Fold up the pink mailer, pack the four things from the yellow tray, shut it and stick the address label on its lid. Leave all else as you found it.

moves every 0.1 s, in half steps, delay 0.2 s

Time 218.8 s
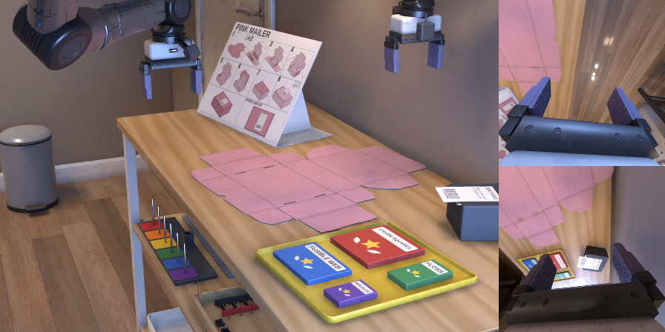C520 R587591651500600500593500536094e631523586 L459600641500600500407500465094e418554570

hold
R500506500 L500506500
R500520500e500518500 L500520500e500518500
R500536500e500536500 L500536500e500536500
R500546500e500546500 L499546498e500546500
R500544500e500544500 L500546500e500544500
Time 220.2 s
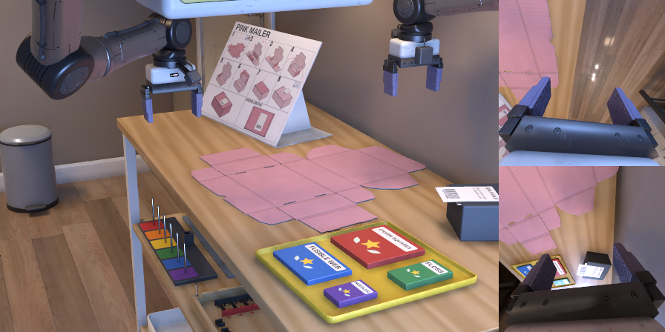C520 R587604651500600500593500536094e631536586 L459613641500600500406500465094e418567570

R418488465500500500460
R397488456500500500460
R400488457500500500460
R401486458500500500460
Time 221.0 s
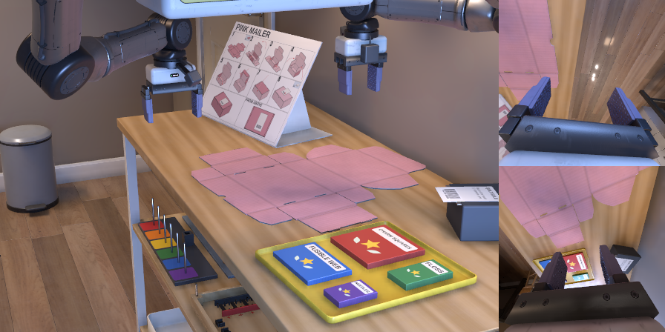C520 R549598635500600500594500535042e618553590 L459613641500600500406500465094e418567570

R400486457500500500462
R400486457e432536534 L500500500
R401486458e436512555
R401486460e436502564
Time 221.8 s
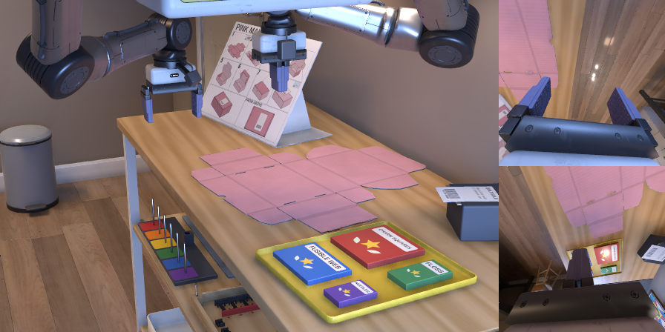C520 R512593620501600501594499535000e591564607 L458613641500600500406500465094e418567570

hold
R500500500
hold
hold
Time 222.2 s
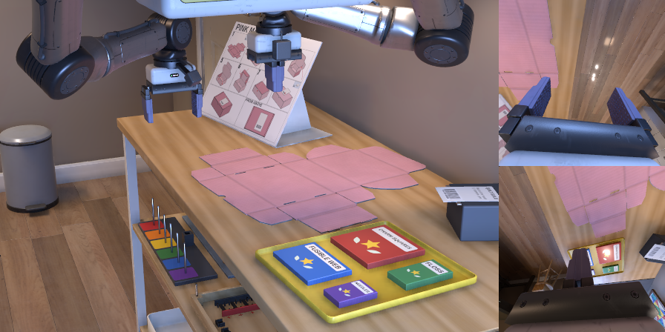C520 R512593619500600500594500535000e591564607 L459613641500600500406500465094e418567570

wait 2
B500500498
B502500494
B504500487
B506500480
R501500502 B508500473
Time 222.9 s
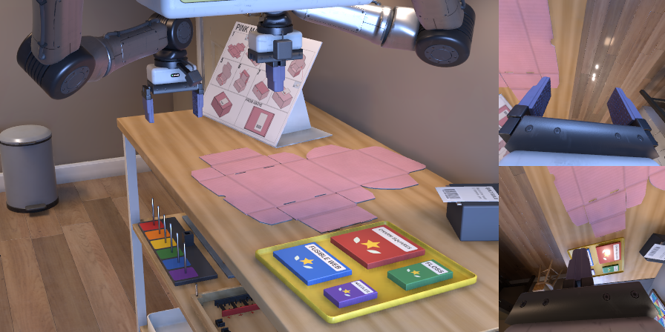C520 R513593620500600500594500534000e592564606 L461613642500600500406500466094e418567572

B510500467
B512501460
B514502454
B517502448
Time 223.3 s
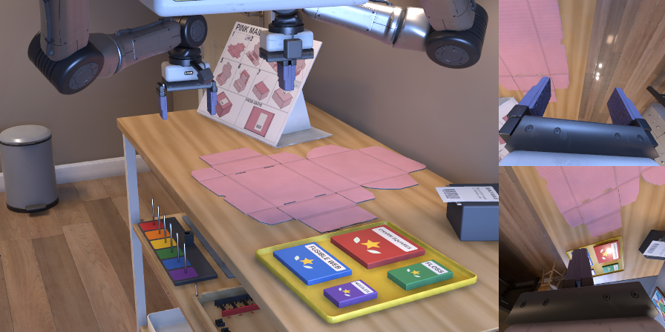C520 R521593622500600500597500524000e598564601 L471613649500600500403500476094e422567584

B519502443
B521504438
B523506433
B524507429
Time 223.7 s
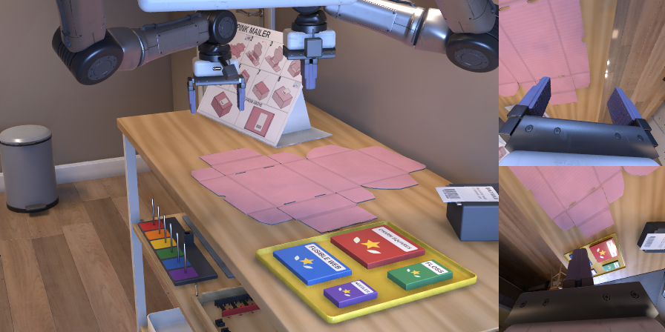C520 R535593624500600500600500508000e606564590 L489613660500600500400500492094e430567603

B526509426
B527511423
B528513420
B528516417
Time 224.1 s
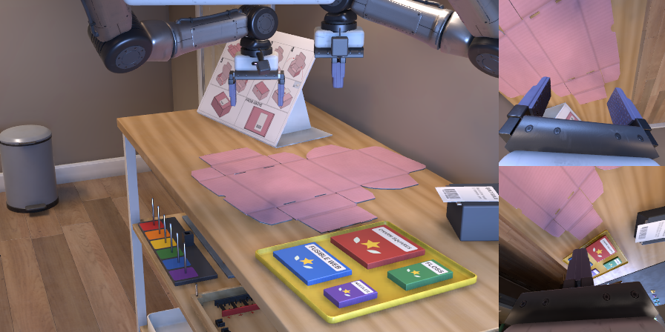C520 R547593625500600500599500489000e612564576 L510613668500600500401500511094e443567627

B528518415
B528520415
B526522415
B524523415
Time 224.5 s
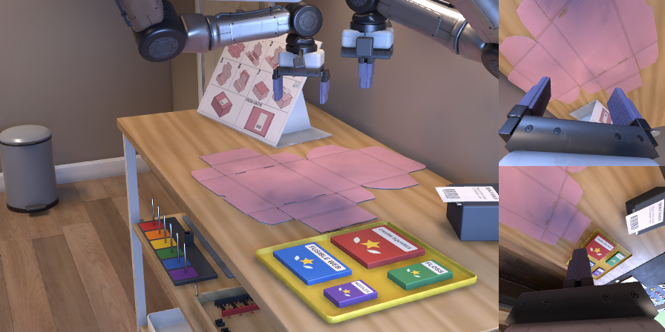C520 R561593622500600500593500464000e611564558 L535613673500600500407500536094e460567650

B523524415
B521525416
B518526418
B516526421
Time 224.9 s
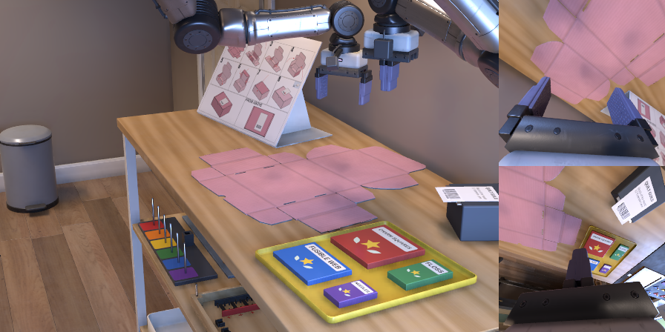C520 R570593615500600500581500442000e602564540 L558613671500600500419500558094e479567668

B514525424
B511524428
B509522432
B507521436
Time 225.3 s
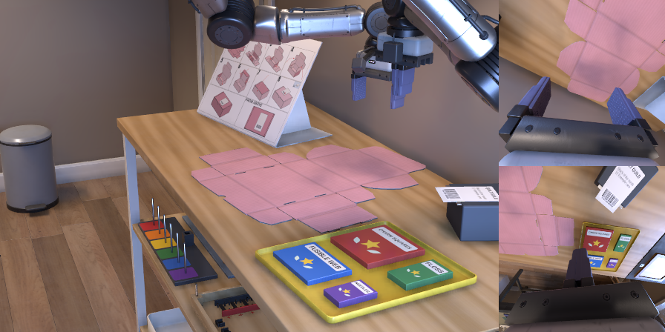C520 R573593605500600500566500424000e587564525 L575613663500600500434500575094e496567677

B505519440
B504517446
B503515452
B502513458
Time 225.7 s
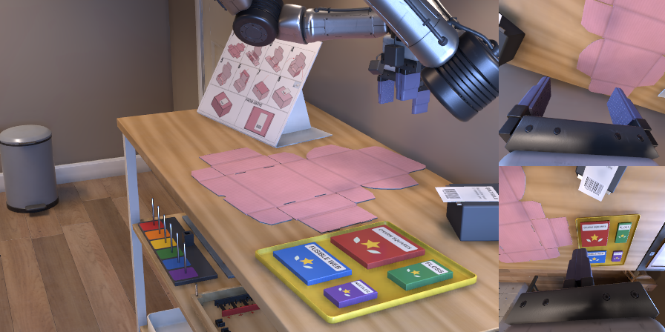C520 R572593595500600500550500414000e571564515 L584613651500600500450500586094e510567680

B501511464
B501509470
B501507476
B500505484
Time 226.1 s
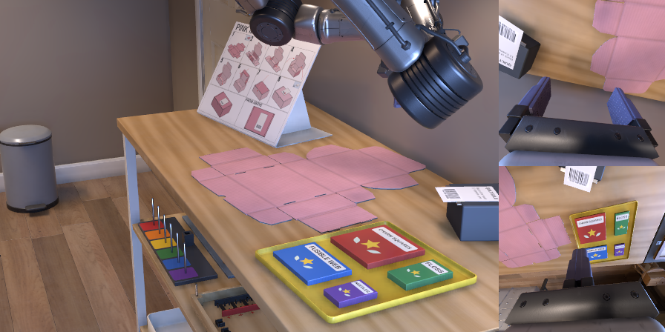C520 R570593588500600500539500408000e560564509 L589613642500600500461500592094e518567681

B500502491
hold
hold
hold
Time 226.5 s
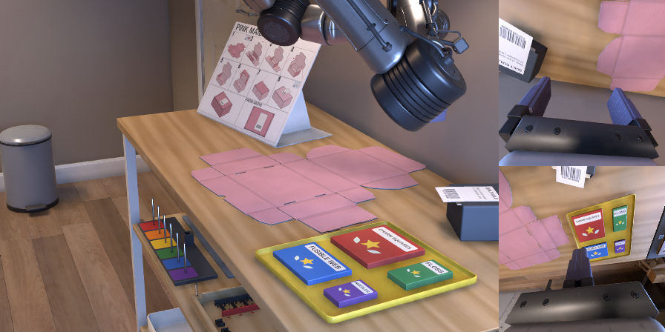C520 R569593586500600500535500406000e557564507 L590613639500600500464500593094e520567680

hold
E513503
E540508
E575516
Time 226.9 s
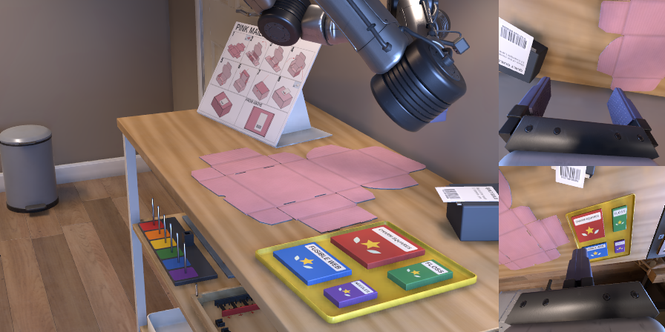C520 R570593586500600500536500407000e557564507 L591613639500600500464500593094e520567680

E606522
E625526
E628527
E614524
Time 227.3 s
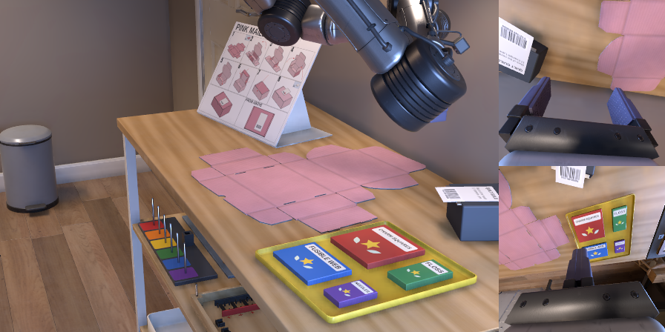C520 R570593586500600500535500407000e557564507 L591613639500600500464500593094e520567680

E584518
hold
hold
hold
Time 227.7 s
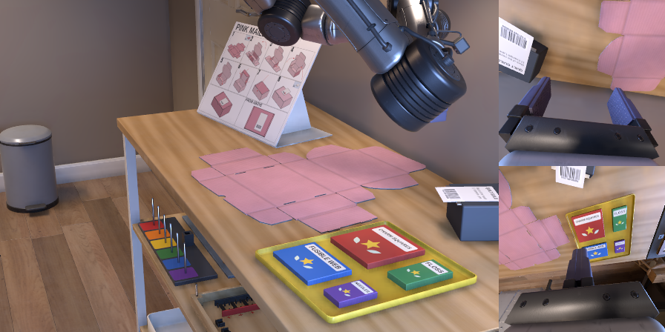C520 R570593586500600500535500407000e557564507 L591613639500600500464500593094e520567680

hold
hold
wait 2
R480514507500498500500e506494500 L458506516500528500460
R459528512e503498503 L416512535499556502460
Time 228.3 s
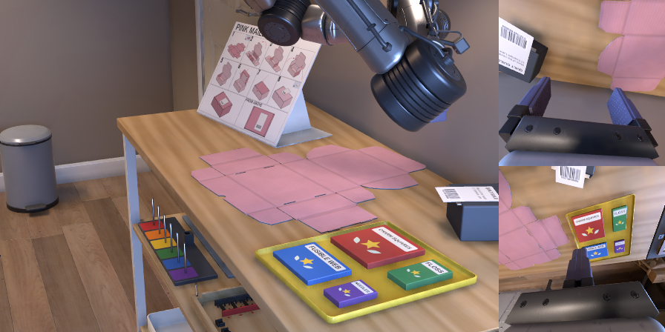C520 R570593586500600500535500407000e557564507 L591613639500600500464500593094e520567680

R447536516500496500500 L394518548499568502460
R449534515498496499500 L398516545499568502500
R454534515498496499500 L397514540499568504460
R451534516500496500500 L396514542499570504460
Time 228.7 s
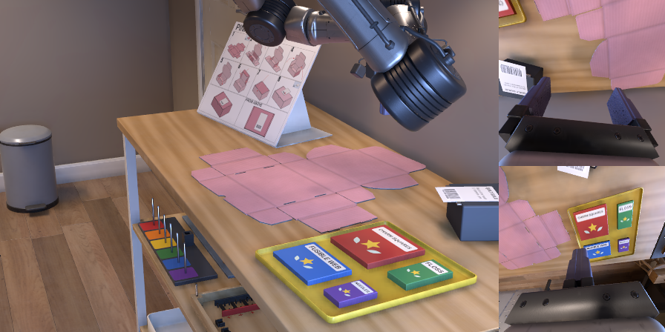C520 R561599589500600499538499407000e556566509 L574616646500600500503500600088e506569697

R451534516500496500500 L396516542499570504460
R451534516498496499500 L398516543499568502460
R453534516498496499500 L398514543499568502460
R451534516500496500500 L398514543499568502460
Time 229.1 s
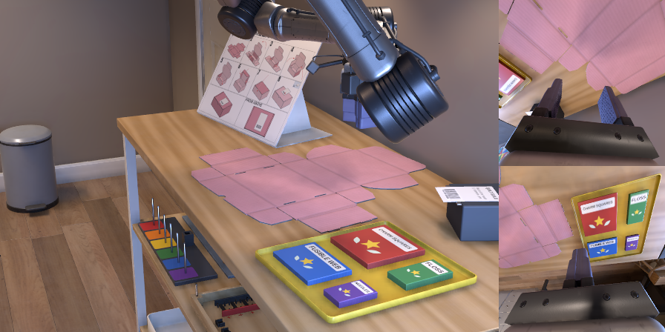C520 R551606592501600498540498408000e551571512 L552619655498600500551501586052e492566713

R452534514500496500500 L400514543499568504462
R452534514498496499500 L400514543499568504500
R453532516498496499500 L400514543499566502500
R451532516 L399514541499566502500e441452548
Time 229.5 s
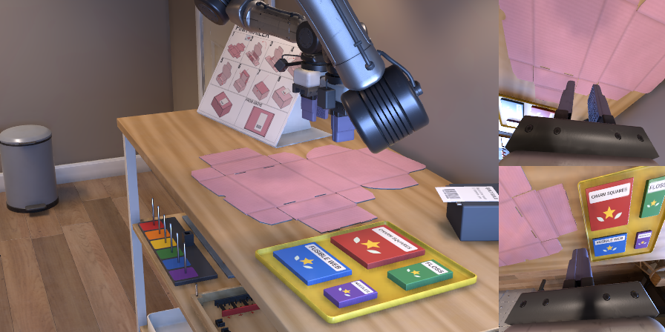C520 R541614595501600498543497410000e545576516 L530622664497600501587502549016e478558726

R452534514500496500500 L399516541499568502500
R454536515500496500500 L401514542499568502500
R454538515498496499500 L398514543499568502500
R454538515498496499500e480514520 L399514541499568502500
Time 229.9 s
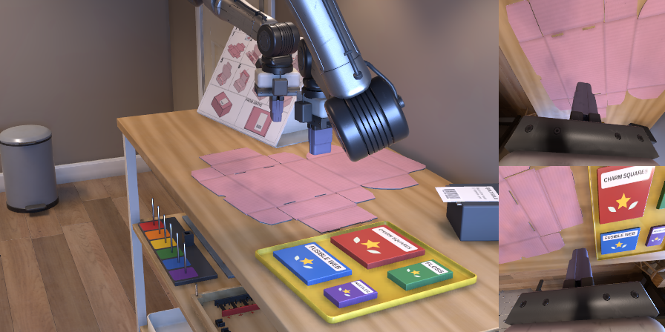C520 R531621598502600497545497411000e539580519 L509625673497600502600503501000e464548736

R458540514500496500500 L401514542499568502500
R463544512500496500500 L403514542499568502500
R469550509 L401520542499568502500
R474552507500496500500 L403526540499566502500
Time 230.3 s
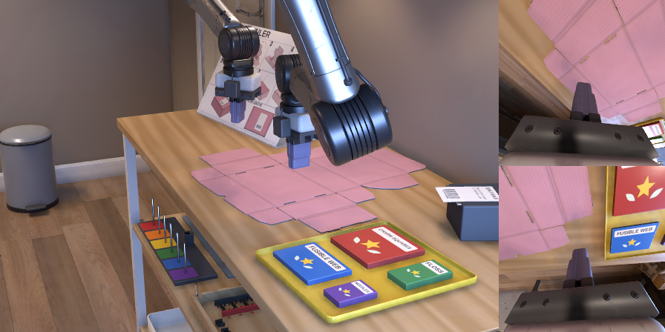C520 R521630602502600496548496412000e535584523 L487628682497600503588504452000e451537741

R483556504500496500500e474512507 L416546536499558502500
R493558502 L431566529499548502500
R498560499500498500500 L458588516500528500500
R503556499 L485594505
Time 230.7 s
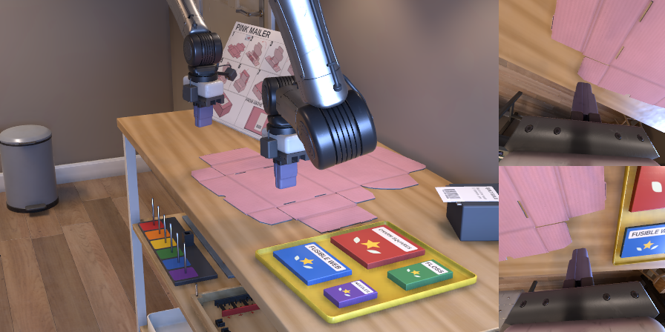C520 R516642603502600496550495413000e529586525 L468636691497600504557505418000e444533741

R503534499 L500562500
R500510500 L502520501
L501500503502500501500
hold
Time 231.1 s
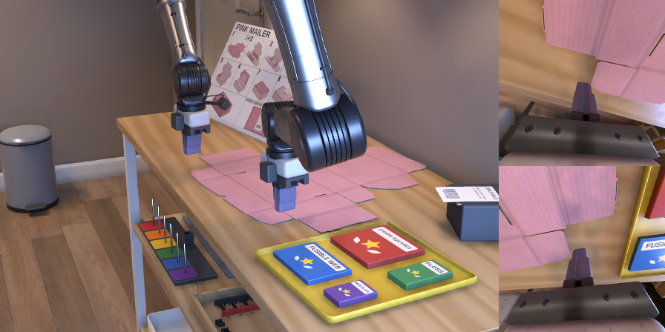C520 R516651603502600495551495414000e528587526 L464651692498600504550505414000e447541738

L501500498
R502504501 L502504501
R511530511 L507528509
R518552520 L513552516500498500500
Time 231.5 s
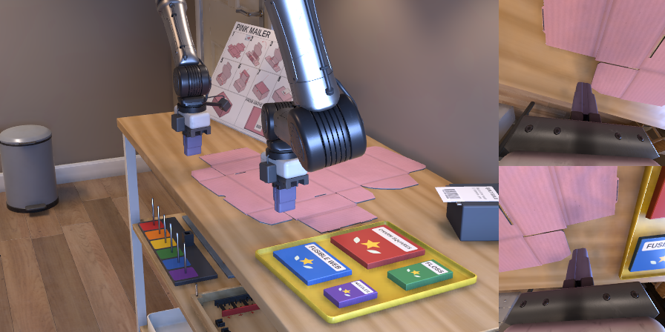C520 R516651603502600496551495414000e528587526 L464651692498600505550505414000e447542738

R515542516 L510544512
R504522506500498500500 L503524503
R498514499 L499512497
R500512500 L501510498
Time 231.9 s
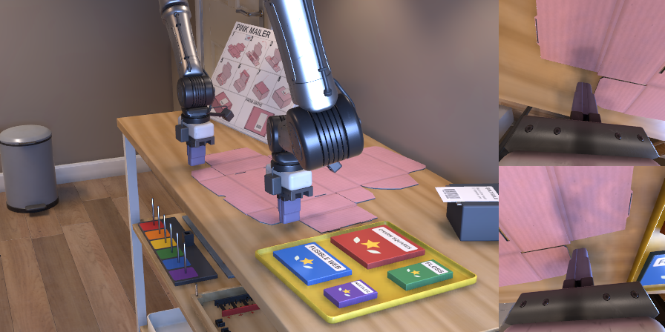C520 R519659606502600496551495414000e527588531 L466659694497600505551505414000e450547736

L502506501
R500504500
hold
hold
R493502502500502500500 L505502493e511504498
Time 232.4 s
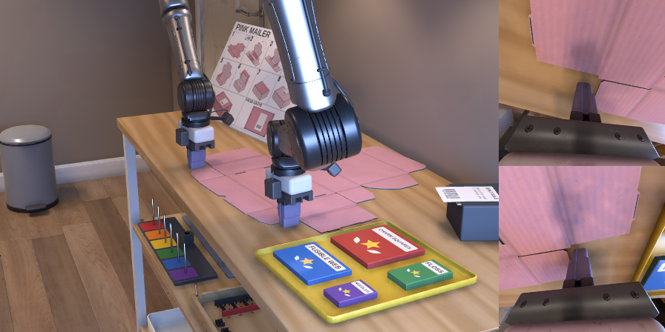C520 R519661606502600496551495414000e527588531 L466661694497600504551505414000e450547735

R487502506 L508502486500502500500
R486502508500502500500 L509502482
R486502508 L506502485
R490502509 L506502489
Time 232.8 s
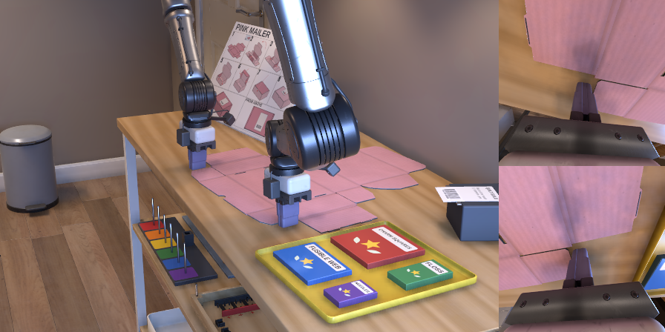C520 R518661607503600495550495414000e526588532 L467661692497600505550505414000e452548735

R492500510 L506500489
R495498509 L505498491
R491496507 L502496494498502499500
R468496505502506501500e489504502 L497496503498506499500
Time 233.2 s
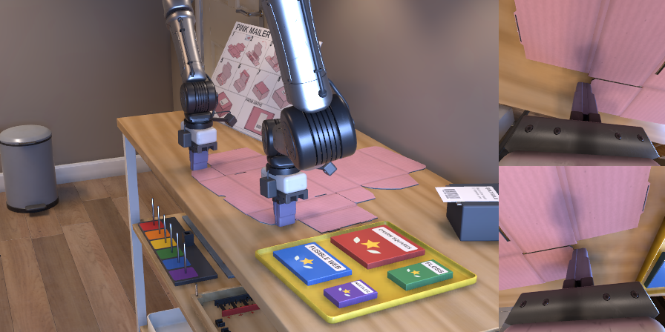C520 R517661607503600495550494414000e525588533 L468661691497600505550506414000e452549734

R445496505502512501500 L489496513498512499500
R431496506502514501500 L485498516498516499500
R429498507502516501500 L485498516498516499500
R431498506504516501500 L486500514496516499500
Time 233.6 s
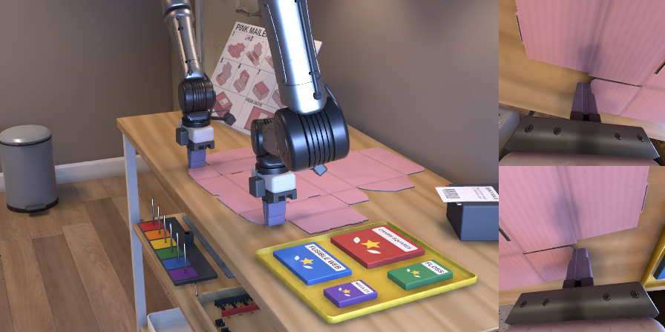C520 R508660607503600494544493410000e520590533 L465660694497600506543507410000e451547736

R431498508503516503500 L486500514497516497500
R431498508501516503500 L489500513499516497500
R436496510502514501500e460504509 L489498511498514499500
R458496510502508501500 L494498504
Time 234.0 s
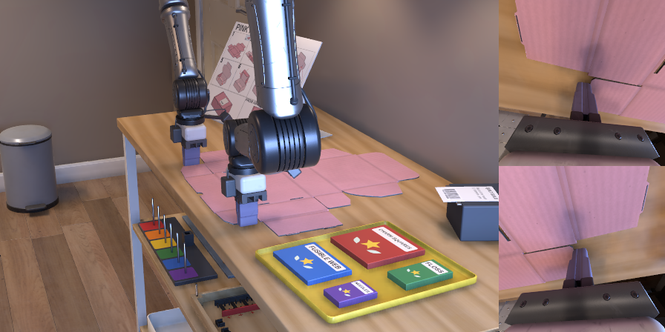C520 R494660607502600494532494406000e509591533 L462660699498600506532506406000e450544737

hold
hold
L503500493
hold
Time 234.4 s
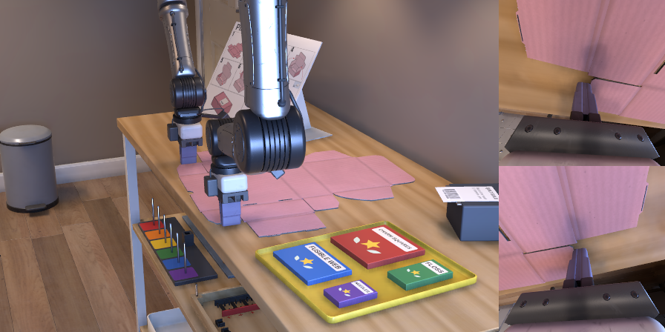C520 R489660607502600494529493404000e506591534 L461660700498600506529506405000e450544737

L503498493498502499500
R497494507500500500500 L503496493500502500500
R499484508498500499500 L504488491504500500500
R498476510494500500500 L504478491506500500500
R497470514492500499500 L505472487506500502500
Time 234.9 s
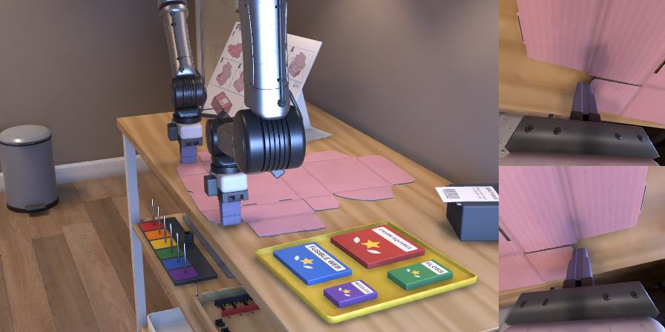C520 R489658608503600491529491405000e506591535 L461658700497600510529510405000e450543737

R496468516493500497500 L506470485507500503500
R495468519493500497500 L507470481510500502500
R494468521493500497500 L508470479508500501500
R493470525496500499500 L509472476504500501500
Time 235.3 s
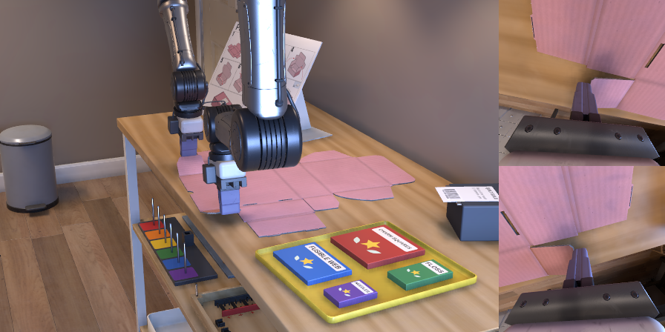C520 R488653609505599484528483406000e505592539 L461653699495598517528517406000e449542738

R491472529 L509474471
R490476532 L510476468
R489478534 L512480464
R490484539504500501500e499502532 L513484460494500498500
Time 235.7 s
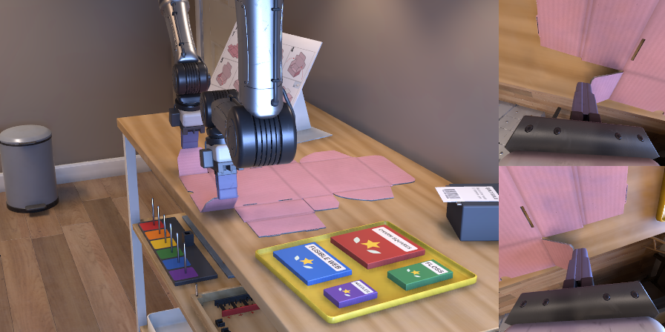C520 R487646614506598481528480406000e503592544 L463646694494598520528520406000e449541738

R488490543507498503500 L514488456491500496500
R487498544511500504500 L516498453487500495500
R487508544516500504500 L517508451483500494500
R486522542518500505500 L515516450482500495500
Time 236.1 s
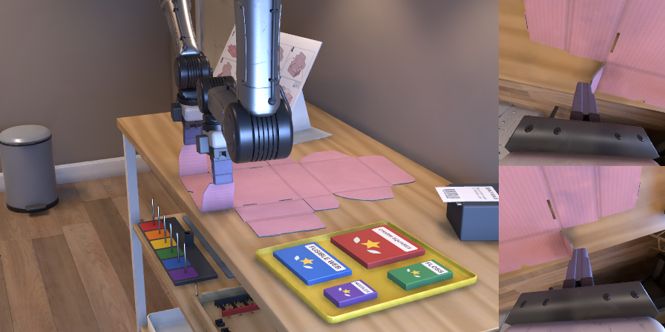C520 R484643624504599487528487405000e502592550 L466644684497599513528513405000e450543738

R485526546519500505500 L513520454482500495500
R488528543515500506500 L512530457484500496500
R491534535509500504500 L512536464491500496500
R492538527 L509538471
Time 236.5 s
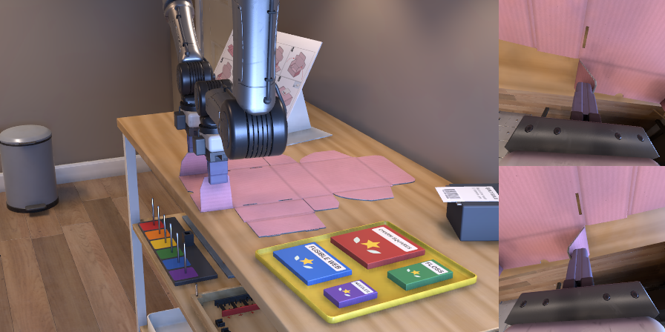C520 R481648632501600498529498404000e500592554 L468648676499600502528502404000e453549735

R494540521e500496528 L506538479498498499500
R496542516 L503542486
R498540510 L503540493
R497526503 L501526496
